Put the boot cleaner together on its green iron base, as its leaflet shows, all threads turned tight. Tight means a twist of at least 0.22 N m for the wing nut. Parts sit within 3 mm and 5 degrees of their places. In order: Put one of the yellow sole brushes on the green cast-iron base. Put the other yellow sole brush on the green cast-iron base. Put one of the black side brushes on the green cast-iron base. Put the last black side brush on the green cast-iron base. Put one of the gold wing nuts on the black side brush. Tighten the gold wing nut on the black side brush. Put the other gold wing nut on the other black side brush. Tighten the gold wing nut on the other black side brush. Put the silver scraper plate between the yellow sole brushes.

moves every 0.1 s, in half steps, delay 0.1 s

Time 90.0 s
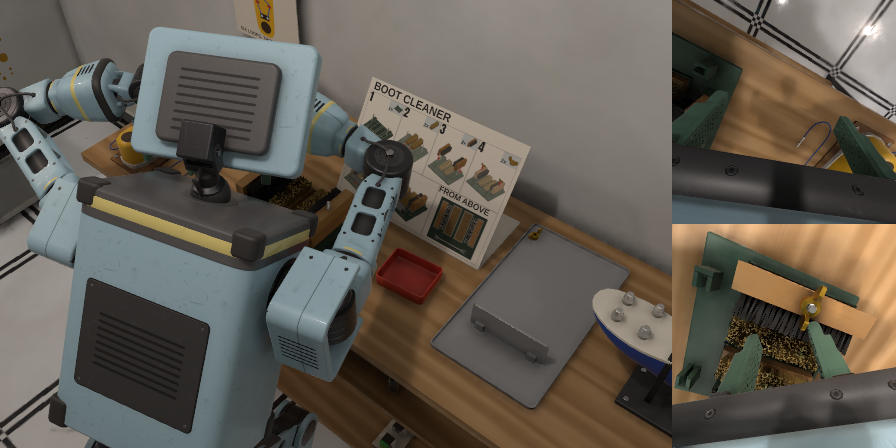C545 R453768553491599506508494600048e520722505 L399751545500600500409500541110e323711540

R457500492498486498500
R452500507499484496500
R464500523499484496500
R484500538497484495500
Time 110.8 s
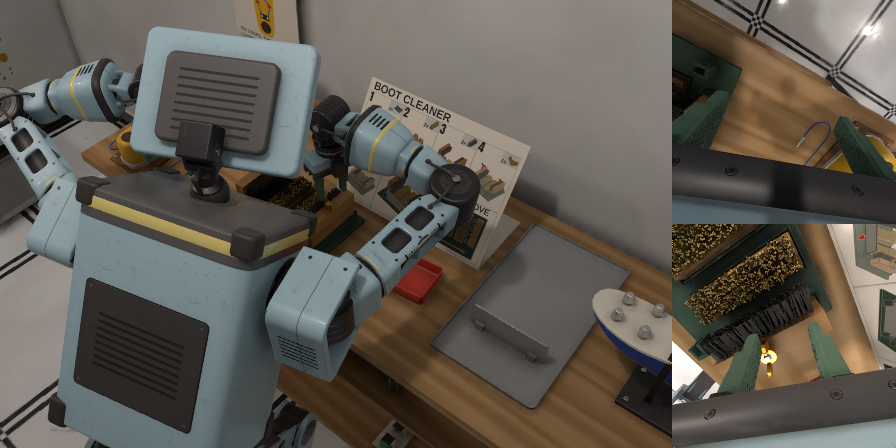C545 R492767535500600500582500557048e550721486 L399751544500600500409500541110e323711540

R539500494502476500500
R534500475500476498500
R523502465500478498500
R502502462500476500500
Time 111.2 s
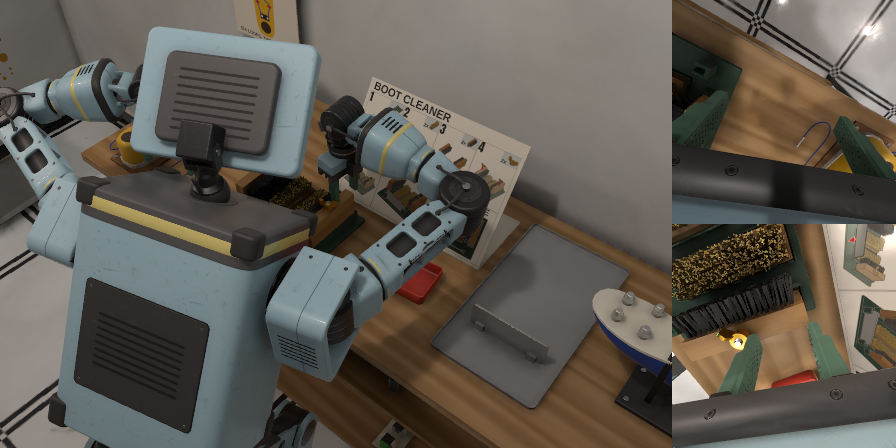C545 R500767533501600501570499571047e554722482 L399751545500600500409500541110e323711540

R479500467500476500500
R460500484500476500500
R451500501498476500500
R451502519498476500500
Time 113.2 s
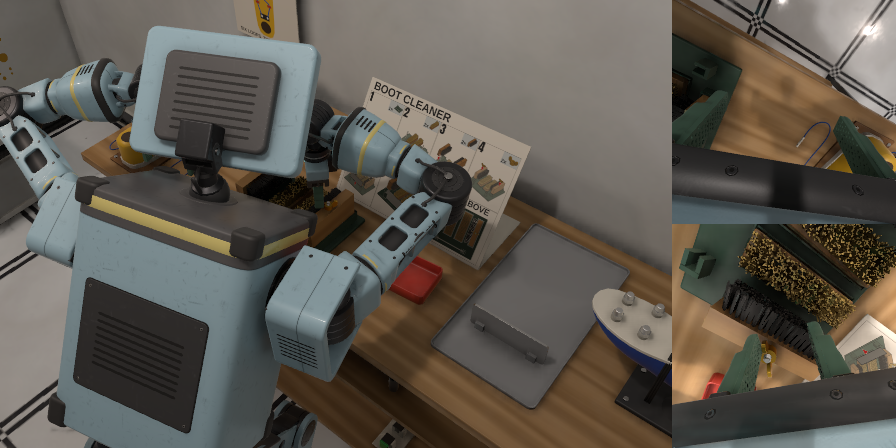C545 R484767533501600500487500599048e546723489 L399751544500600500409500541110e323711540

R524500532502476500500
R538500520502476500500
R544500504502478500500
R537500485500478500500
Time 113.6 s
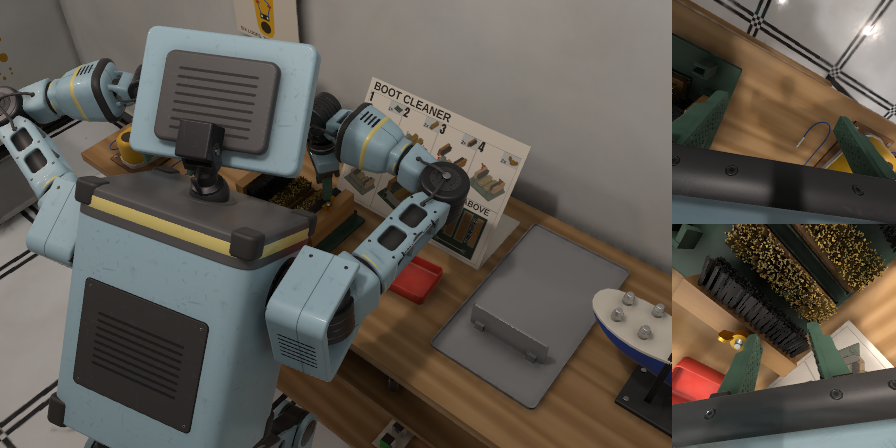C545 R489767538500600500469500595047e545723490 L399751544500600500409500541110e323711540

R521500465500476500500
R498502457500476498500
R476502458500476498500
R459502466500476500500
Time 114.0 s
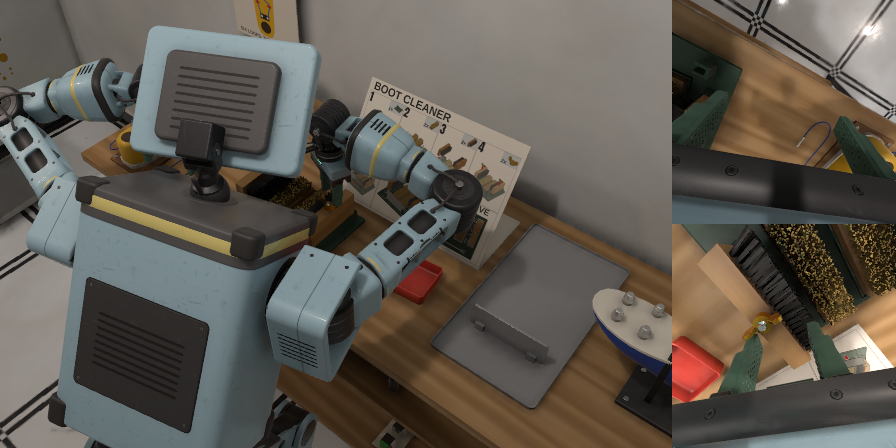C545 R491767531500600501452499588047e551724485 L399751544500600500409500541110e323711540

R451502477498476500500
R454500499498476500500
R463500521500478500500
R483500534500478500500
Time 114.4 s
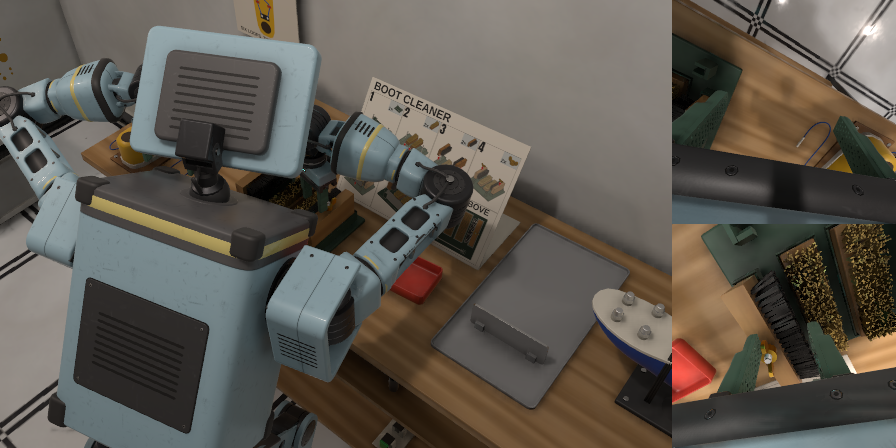C545 R482768529501600500437500578048e547724489 L399751544500600500409500541110e323711540

R502500539500476500500
R521500533500476500500
R535500525502476500500
R540500506502476500500
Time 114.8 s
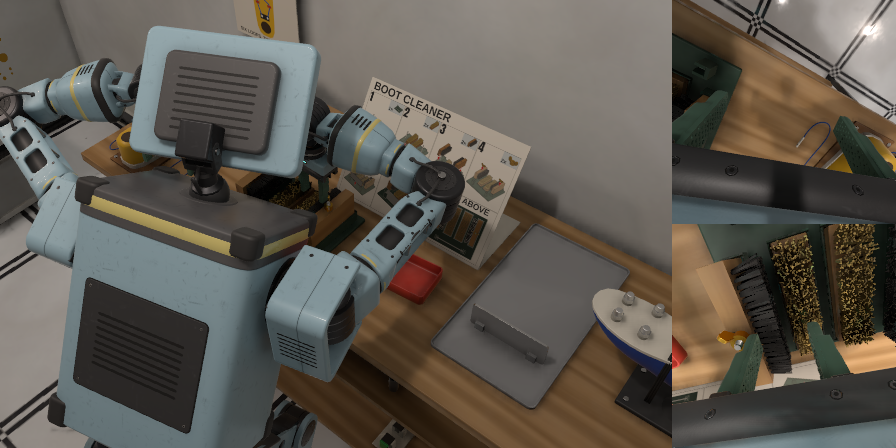C545 R483768536501600500424501565047e543725492 L399751544500600500409500541110e323711540

R537500483500476500500e530496474
R521500465500476498500
R505500452500478498500
R502508460500486500500
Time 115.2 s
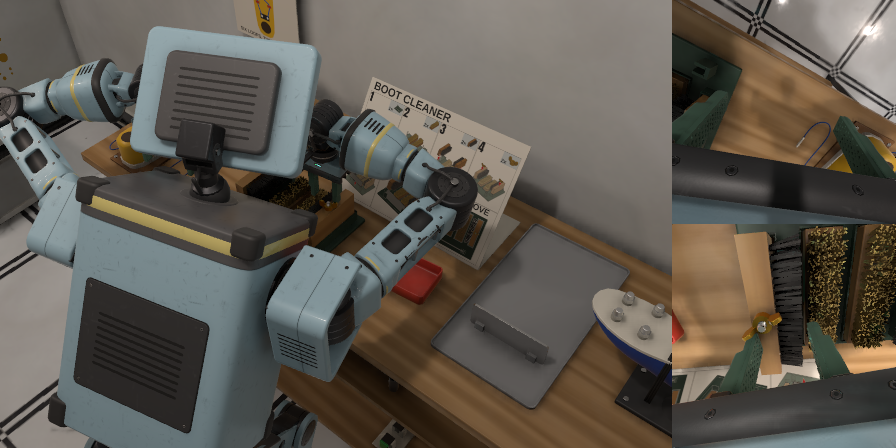C545 R488768531500600501413500550047e549725487 L399751545500600500409500541110e323711540

R512514475500494500500
R511512492
hold
hold
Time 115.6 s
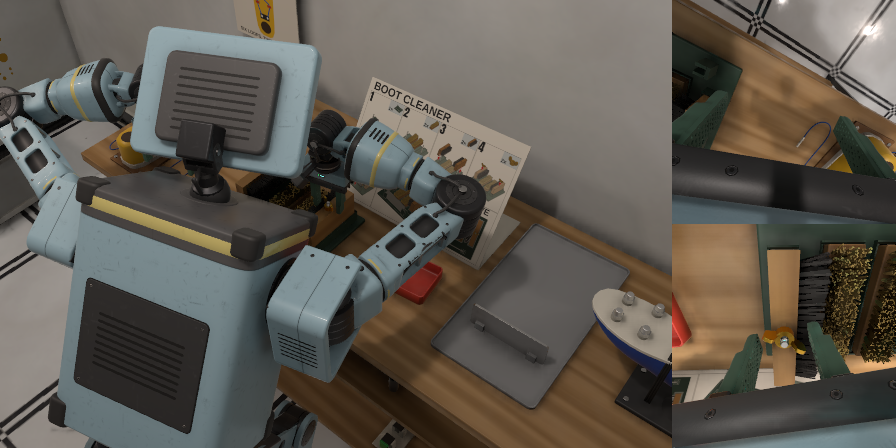C545 R490770527500600501411500546047e552726484 L399751544500600500409500541110e323711540

R500500500
R500500500500500500460
R500500500500500500460
R500500500500500500460
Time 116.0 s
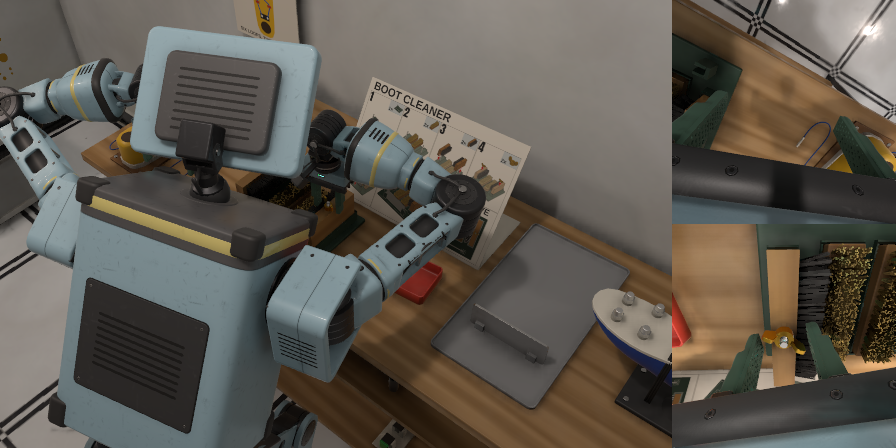C545 R490770527500600501411500546038e552726484 L399751544500600500409500541110e323711540

R502500500500500500469
hold
R500500500
R500500500500504500500
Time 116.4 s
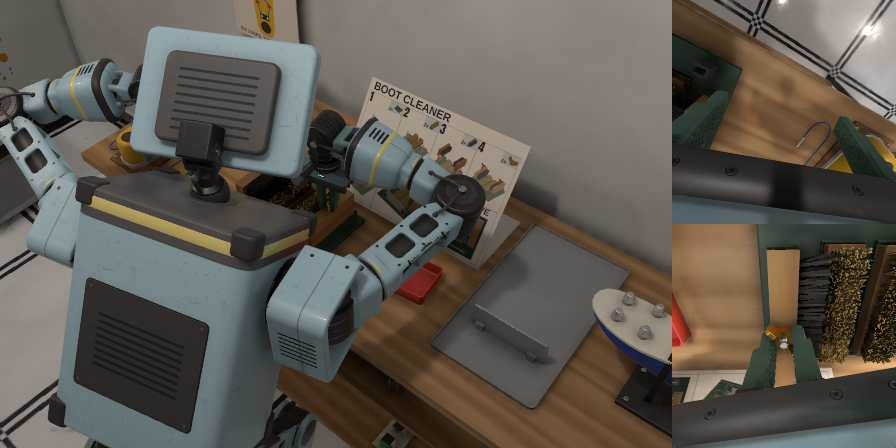C545 R490770527500600501411500546017e552726484 L399751544500600500409500541110e323711540

R500500500500534500500
R500500500500574502500
R500500500500594502500
R500500500500598502500e502492498
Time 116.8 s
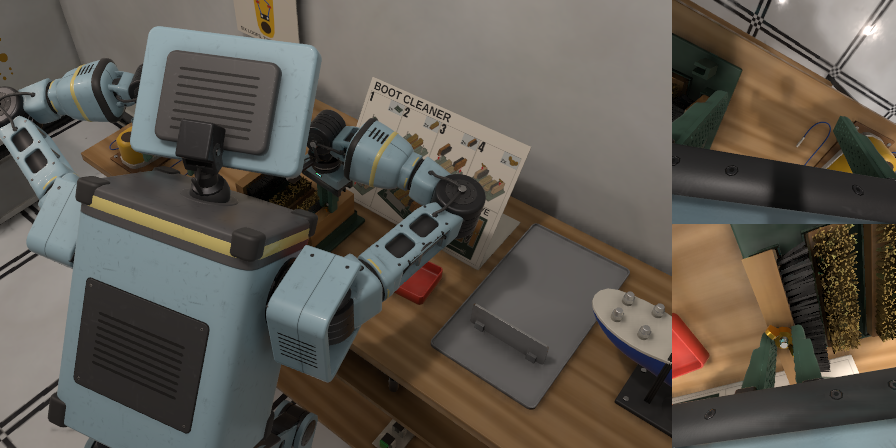C545 R490770527501600501434500575017e552726484 L399751544500600500409500541110e323711540

R500500500500598502500
R500500500500598502500
R500500500500580502500
R500500500500558502500
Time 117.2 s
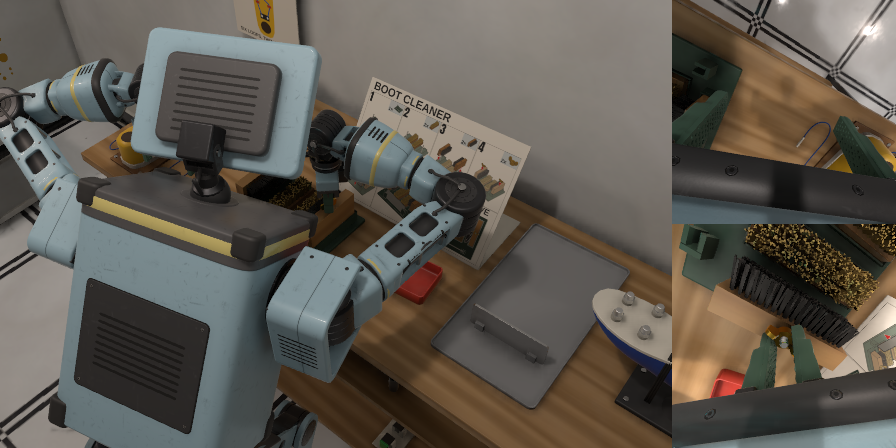C545 R490770527501600500501500600017e552725484 L399751544500600500409500541110e323711540

R500500500500548502500
R500500500500546502500
R500500500500544500500e500488498
R500500500500544500500
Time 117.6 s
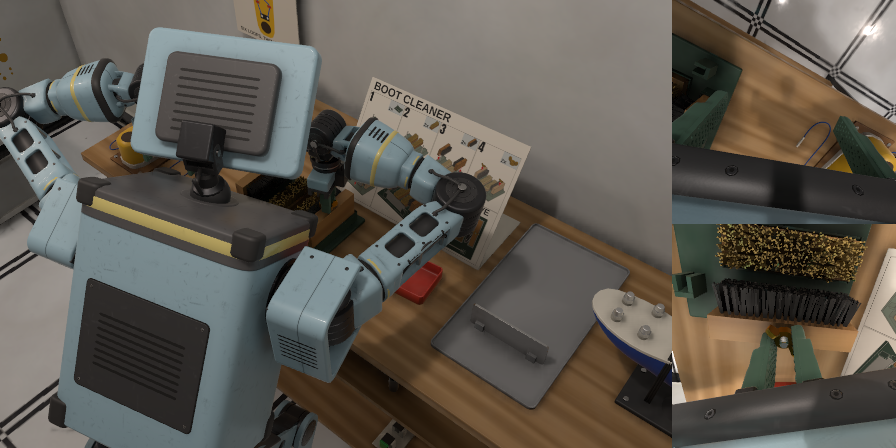C545 R490770527500600500538500593017e552725484 L399751544500600500409500541110e323711540

R500500500500546502500
R500500500500546502500
R500500500500546502500
R500500500500546500500
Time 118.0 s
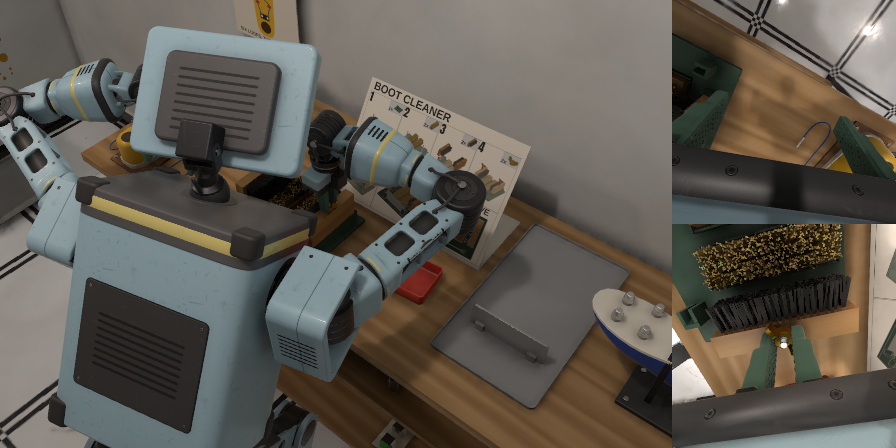C545 R490770527501600500567499575017e552723483 L399751544500600500409500541110e323711540

R500500500500538500500
R500500500500524500500
R500500500500496500500
hold
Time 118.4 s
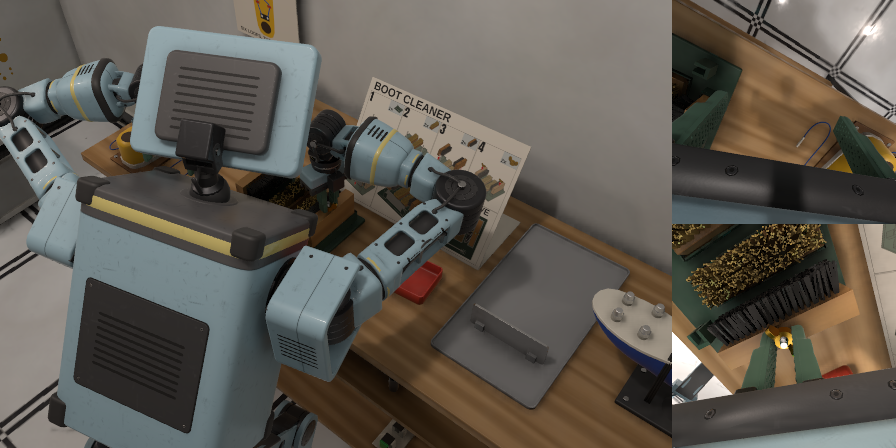C545 R490770527501600500581499559017e552723483 L399751544500600500409500541110e323711540

hold
hold
hold
R500500500500500500519
hold
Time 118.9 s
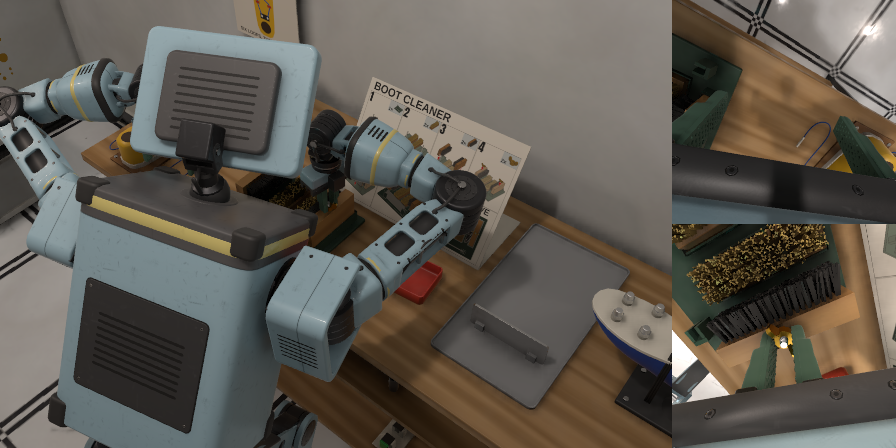C545 R490770527501600500578499562018e552723483 L399751544500600500409500541110e323711540

hold
hold
R500496500
R500478498
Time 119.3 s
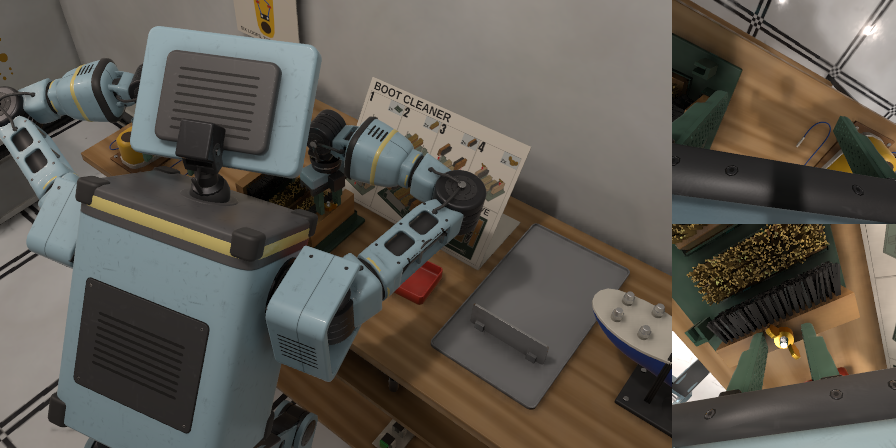C545 R490770527501600500578500562036e552723483 L399751544500600500409500541110e323711540

R507458495
R530450476500498500500
R553452455500496500500
R569470441500496500500
